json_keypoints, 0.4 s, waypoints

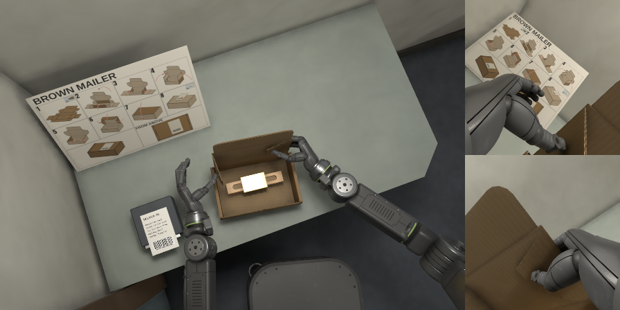R 552 138 917, 15 97 -17, 99 -15 0, 4, tips 12 28 104, 18 46 104, 2 45 103, -10 46 102, -24 47 92. L 508 339 920, 83 -53 -17, -54 -84 0, 70, tips 13 2 104, 18 -81 106, 4 -81 105, -11 -81 103, -23 -82 89. Base. Camera 321 278 2092, 18 -2 -98, -8 -100 1
{"right": {"points": [533.6, 20.8, 937.6, 539.9, 139.5, 917.1, 564.0, 135.8, 917.2], "thumb": [12.1, 28.4, 103.6], "index": [17.5, 45.6, 104.5], "middle": [2.4, 45.2, 103.3], "ring": [-10.5, 45.7, 101.7], "little": [-23.6, 47.1, 92.0]}, "left": {"points": [408.4, 402.5, 940.0, 483.9, 300.9, 919.6, 532.3, 376.9, 919.5], "thumb": [13.2, 2.2, 104.4], "index": [17.8, -80.6, 105.6], "middle": [3.5, -80.6, 105.1], "ring": [-10.9, -81.1, 102.5], "little": [-23.3, -81.8, 89.0]}, "base": [0.0, 0.0, 0.000]}

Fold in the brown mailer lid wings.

{"right": {"points": [533.2, 21.8, 936.2, 542.3, 140.1, 915.4, 562.0, 136.9, 915.4], "thumb": [10.8, 54.8, 91.4], "index": [16.6, 32.5, 98.4], "middle": [4.0, 33.4, 95.7], "ring": [-9.8, 42.1, 99.6], "little": [-21.6, 43.9, 90.9]}, "left": {"points": [448.3, 413.8, 940.6, 482.3, 291.0, 919.6, 558.0, 348.9, 919.9], "thumb": [13.1, 6.8, 103.2], "index": [17.7, -80.6, 105.6], "middle": [3.6, -80.8, 105.1], "ring": [-10.8, -81.2, 102.5], "little": [-23.2, -82.0, 89.1]}, "base": [-0.1, -0.2, 0.000]}
